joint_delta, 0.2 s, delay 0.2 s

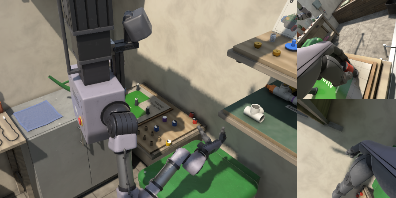R joints -12 26 134 56 -27 82, 479 -196 371, 36 91 21, 93 -32 -19, 96, tips 15 -12 123, 26 105 124, 5 106 125, -16 106 122, -40 102 103. L joints 16 57 44 71 -112 -152, 240 673 88, -1 0 -100, 44 90 0, 19, tips 15 -33 123, 22 -68 125, 5 -68 124, -12 -43 56, -28 -40 50. Torso joints 589. Base. Camera -276 -1206 1385, 33 76 -57, 92 -40 0

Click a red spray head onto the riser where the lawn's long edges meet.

R498509502498505507500 L495482491488520494485t507456473i498527490m500524489r500500500l500500500 B500500500
